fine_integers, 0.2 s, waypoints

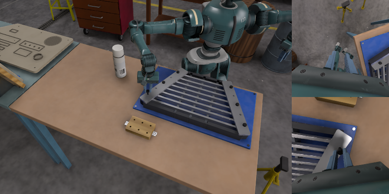R 328 -528 101, 0 -1 -100, -20 -98 1, 17. L 325 246 208, 0 0 -100, 38 -92 0, 28. Base. Camera 1094 -680 936, -65 12 -75, 18 98 0
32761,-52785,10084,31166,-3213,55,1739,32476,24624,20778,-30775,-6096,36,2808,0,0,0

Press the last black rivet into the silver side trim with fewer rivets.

32761,-52785,8284,31214,-3191,70,39,32446,24615,20797,-30774,-6075,-98,2808,-33,-34,1
